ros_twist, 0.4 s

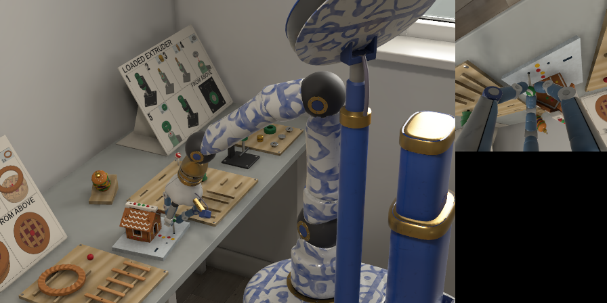R 434 52 49, 41 -5 -91, 74 60 30, 13, tips 0 -15 146, 13 7 146, -12 7 146. Base. Camera -475 1357 1085, 44 -76 -48, -88 -48 -4

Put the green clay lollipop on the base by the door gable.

twist: {linear: {x: 0.001, y: 0.000, z: -0.007}, angular: {x: 0.02, y: -0.02, z: 0.00}}
gripper: {position: 0.000}
thumb: {thumb_x: 0.000, thumb_y: 0.000, thumb_z: 0.000}
index: {index_x: 0.000, index_y: 0.000, index_z: 0.000}
middle: {middle_x: 0.000, middle_y: 0.000, middle_z: 0.000}
cmd_vel: {linear: {x: 0.000, y: 0.000}, angular: {z: 0.000}}
